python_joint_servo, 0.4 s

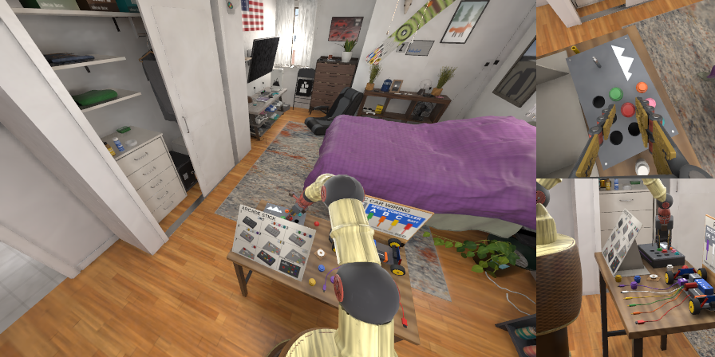R joints 3 43 24 75 37 29 97, 769 48 101, 25 28 -93, 75 -66 0, 41. Torso joints 260. Base. Camera 67 192 1020, 75 0 -66, 0 -100 0
arm.servo_j([0.046, 0.758, 0.411, 1.306, 0.642, 0.502, 1.698])
arm.gripper.move(0.041)
torso.move(0.260)
base.move(0.000, 0.000, 0.000)

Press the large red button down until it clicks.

arm.servo_j([0.154, 0.609, 0.716, 1.247, 1.383, 0.647, 0.892])
